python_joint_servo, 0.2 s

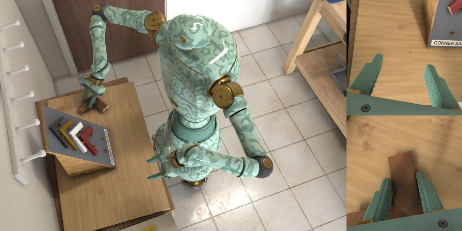R joints 81 68 -95 127 -162 65 46, 500 -260 49, 62 13 -77, 21 -98 1, 35. L joints 41 72 -21 129 -124 73 -7, 491 269 209, 62 -43 -66, -57 -82 0, 60. Torso joints 306. Base. Camera 753 706 1502, -32 -39 -86, -79 62 2
right.servo_j([1.417, 1.180, -1.650, 2.212, -2.823, 1.136, 0.806])
right.gripper.move(0.035)
left.servo_j([0.722, 1.256, -0.363, 2.250, -2.168, 1.271, -0.130])
left.gripper.move(0.060)
torso.move(0.306)
base.move(0.000, 0.000, 0.000)

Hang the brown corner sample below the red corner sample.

right.servo_j([1.482, 1.184, -1.651, 2.258, -2.780, 1.179, 0.659])
right.gripper.move(0.025)
